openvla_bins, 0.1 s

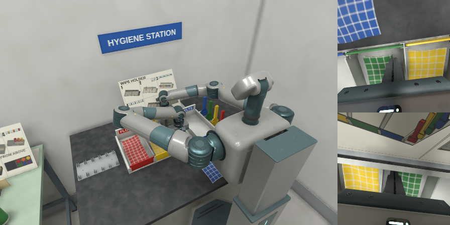R -24 100 1473, 4 80 60, 90 -29 33, 3. L 68 208 1324, 4 80 60, -89 29 -34, 3. Base. Camera 982, -4 -80 -60

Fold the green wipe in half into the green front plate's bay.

128 128 128 128 128 128 27 128 128 128 128 128 128 27 128 128 128
